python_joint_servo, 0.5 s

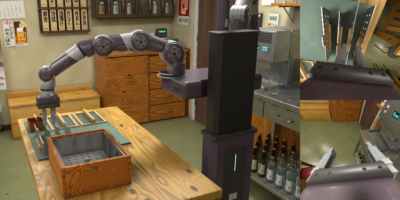R joints 59 4 21 133 122 46 5, 372 -446 1180, 84 -22 -50, -11 -96 24, 94. L joints 75 69 14 39 0 56 -75, 207 736 942, 0 3 -100, 0 100 3, 26. Torso joints 818. Base. Camera -1310 958 1464, 87 -42 -28, -43 -90 0
right.servo_j([1.037, 0.073, 0.360, 2.324, 2.132, 0.807, 0.095])
right.gripper.move(0.094)
left.servo_j([1.307, 1.209, 0.246, 0.679, -0.006, 0.972, -1.303])
left.gripper.move(0.026)
torso.move(0.818)
base.move(0.000, 0.000, 0.000)

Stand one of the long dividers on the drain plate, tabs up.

right.servo_j([1.036, 0.075, 0.363, 2.323, 2.135, 0.809, 0.091])
left.servo_j([1.306, 1.329, 0.183, 0.648, -0.006, 0.950, -1.310])
torso.move(0.819)
